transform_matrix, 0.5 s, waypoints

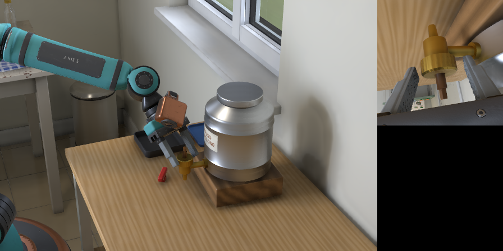R 679 -123 961, 51 -48 -72, 69 73 0, 60. Camera 767 -1520 1843, -5 87 -49, 100 5 -1
matrix: -0.519 0.687 0.509 0.679 0.494 0.727 -0.477 -0.123 -0.698 0.004 -0.716 0.961; gripper: 0.060

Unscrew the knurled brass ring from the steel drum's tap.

matrix: -0.315 0.894 0.319 0.680 0.630 0.448 -0.634 -0.123 -0.710 0.001 -0.705 0.962
